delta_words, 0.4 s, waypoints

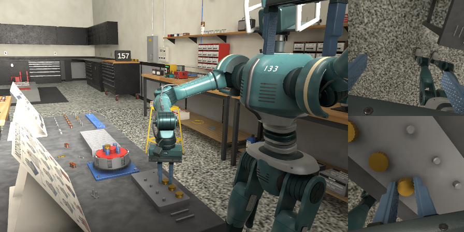R -24 437 875, 0 100 0, -100 0 4, 24. L 206 -6 477, 0 100 0, -46 0 89, 110. Base. Camera 1355, 0 23 97, 100 -1 0

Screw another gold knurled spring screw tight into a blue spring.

R left 16 up 31 away 14 ccw 10 close 24 L right 0 B500500500
